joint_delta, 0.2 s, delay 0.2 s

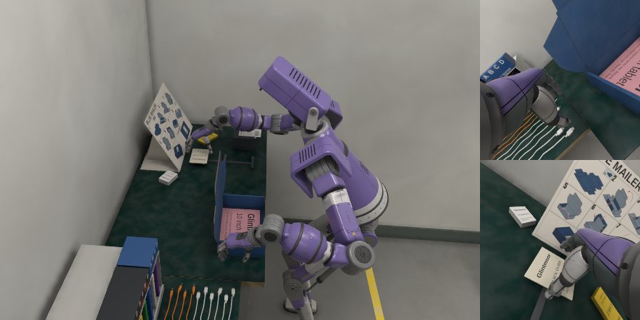R joints 57 48 -19 94 45 -69 17, 581 -335 843, 1 5 -100, 100 1 1, 96, tips 15 -10 123, 21 103 125, 4 104 125, -12 104 122. L joints -13 51 51 132 72 -68 -5, 357 389 909, 9 -2 -100, -97 23 -9, 52, tips 15 -13 125, 21 -80 125, 4 -80 125, -12 -81 122. Torso joints 392. Base. Camera 322 1442 2065, 3 -82 -58, -100 -6 4

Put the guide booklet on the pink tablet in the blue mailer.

R493499501501495508502500t500500500i500500500m500500500r500499499 L500500500500501500500499t500500500i500500500m500500500r500500500 B500500500
